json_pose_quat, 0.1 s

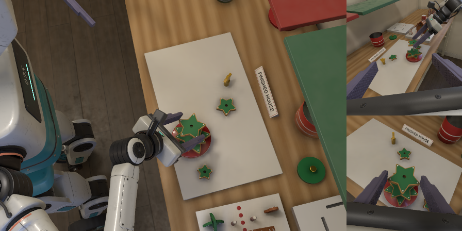R 483 -181 996, 64 27 -72, 39 -92 0, 76. L 388 152 1158, 42 -81 -40, -88 -47 4, 128. Base. Camera 370 -495 1964, 8 35 -93, 94 -33 -4
{"right": {"position": [0.483, -0.181, 0.996], "rotation": [0.074, -0.910, -0.182, -0.364], "gripper": 0.076}, "left": {"position": [0.388, 0.152, 1.158], "rotation": [0.294, 0.724, -0.423, 0.459], "gripper": 0.128}, "base": [0.000, 0.000, 0.000]}

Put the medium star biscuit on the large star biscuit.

{"right": {"position": [0.482, -0.181, 0.987], "rotation": [0.074, -0.910, -0.183, -0.365], "gripper": 0.074}}
